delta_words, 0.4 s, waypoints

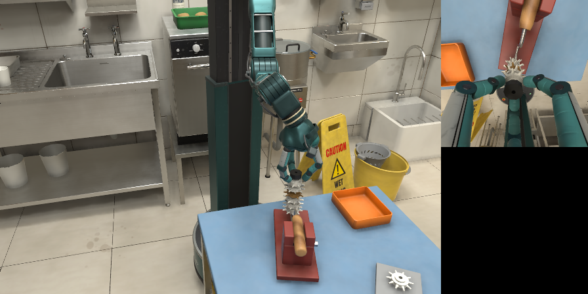R 188 563 817, 0 100 0, -93 0 38, 34, tips 0 -26 152, 22 13 152, -22 12 152. Base. Camera 1591, -1 50 86, 100 2 0

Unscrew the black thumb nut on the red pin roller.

R right 1 away 1 cw 48 open 2t500500500i501501500m499501500
